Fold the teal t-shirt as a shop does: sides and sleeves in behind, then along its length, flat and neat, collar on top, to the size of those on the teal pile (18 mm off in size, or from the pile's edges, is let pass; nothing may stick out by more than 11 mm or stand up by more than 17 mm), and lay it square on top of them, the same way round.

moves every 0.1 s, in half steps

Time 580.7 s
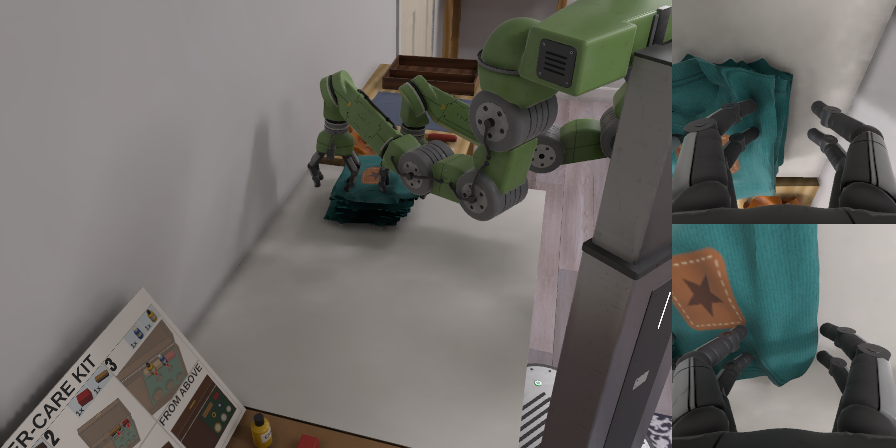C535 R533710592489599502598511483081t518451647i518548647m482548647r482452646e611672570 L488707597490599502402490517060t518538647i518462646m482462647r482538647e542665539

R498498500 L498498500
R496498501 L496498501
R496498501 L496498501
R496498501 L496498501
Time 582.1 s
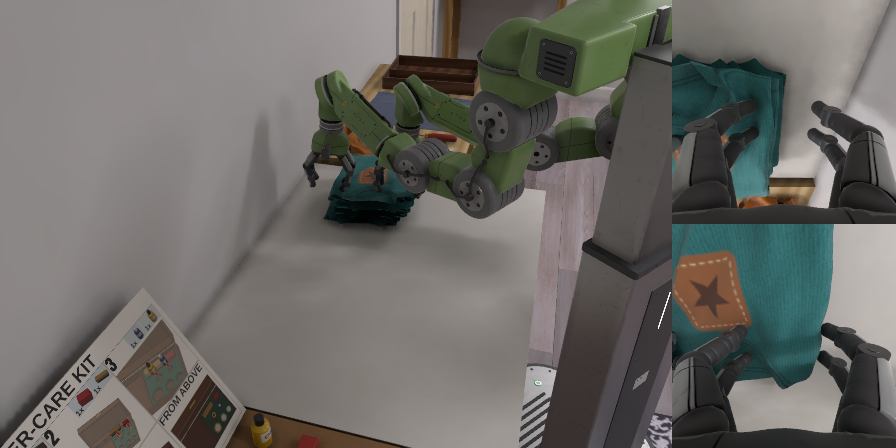C535 R530710592489599502598511483081t518451647i518548647m482548647r482452646e608671571 L485707598490599502402490517061t518538647i518461646m482461647r482538647e540665540

hold
hold
R502498500
Li500501500
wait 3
Li500502501
hold
hold
Li500501500
hold
hold
Li500500499
hold
R500498500
hold
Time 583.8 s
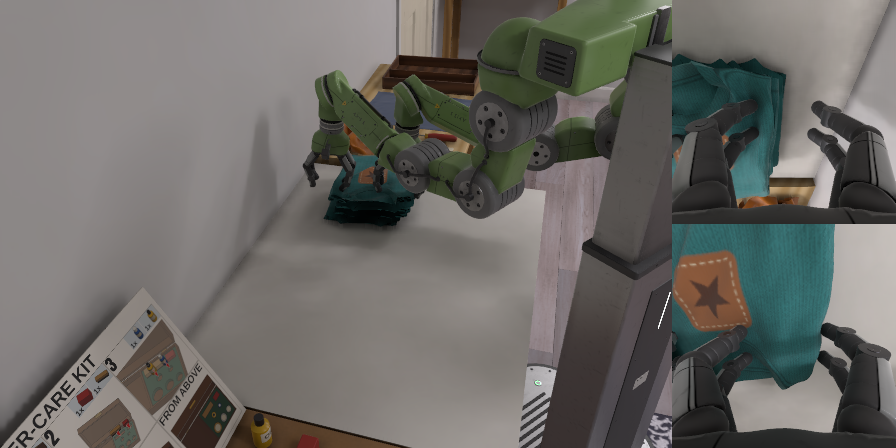C535 R530709592489599502598511483081t518451647i518548647m482548647r482452646e608671571 L485707598490599502402490517060t518538647i518462646m482461647r482538647e540665540

R498498500
R498498500502498500500
R498498500
R498498498500500502500
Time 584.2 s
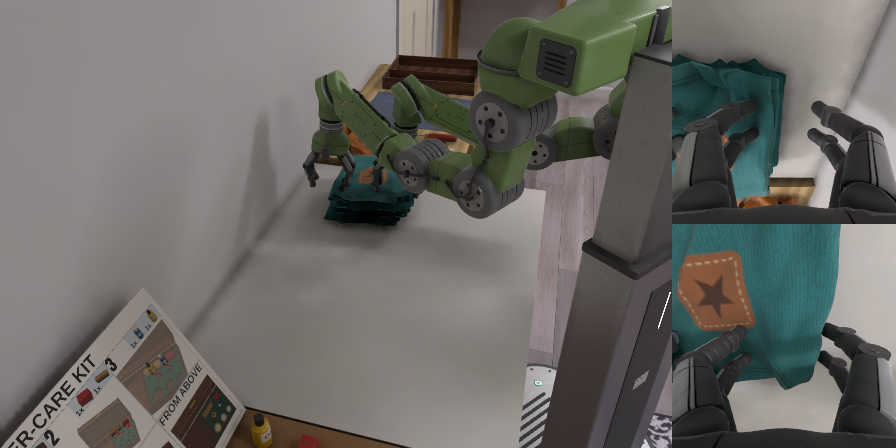C535 R529709592489599502598511484081t518451647i518548647m482548647r482452646e607671571 L485707598490599502402490517060t518538647i518462646m482461647r482538646e540665540

hold
R504496499501500504500
R506496499501500506500
R506494499501500506500
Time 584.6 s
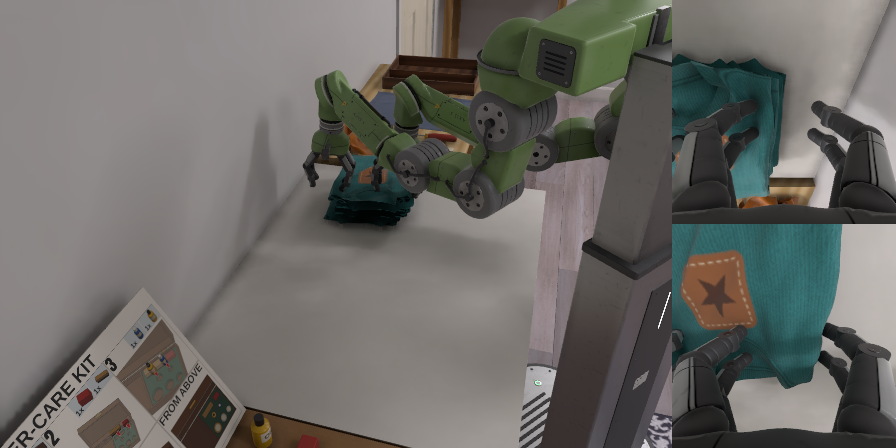C535 R529709592487599503598514484081t518451647i518548647m482549647r482452646e608672571 L485707598490599502402490517060t518538647i518462646m482461647r482538647e540665540

R506492499501500506500 L502496500
R508490499501500508500 L502494500
R508490499501500508500 L502490500
R508490499501500508500 L504486499
